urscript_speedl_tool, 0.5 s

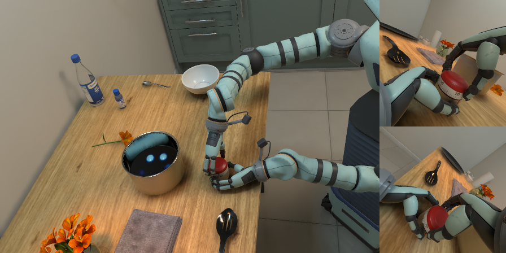R -77 819 643, -1 100 1, -50 0 -87, 56, tips 13 5 105, 18 74 105, 3 74 106. L -76 856 639, -76 29 58, 61 0 80, 56, tips 13 -3 105, 18 -71 105, 4 -72 105. Camera 874, -14 70 70, 98 19 0

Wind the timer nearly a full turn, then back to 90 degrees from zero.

speedl(in_tool([-0.006, 0.003, 0.001, 0.00, 0.00, -1.67]), a=5) # right
rq_move(124) # right
set_thumb([0.000, 0.000, 0.000]) # right
set_index([0.000, 0.000, 0.000]) # right
set_middle([0.000, 0.000, 0.000]) # right
speedl(in_tool([0.000, 0.000, 0.000, 0.00, 0.00, 0.00]), a=5) # left
rq_move(125) # left
set_thumb([0.000, 0.000, 0.000]) # left
set_index([0.000, 0.000, 0.000]) # left
set_middle([0.000, 0.000, 0.000]) # left
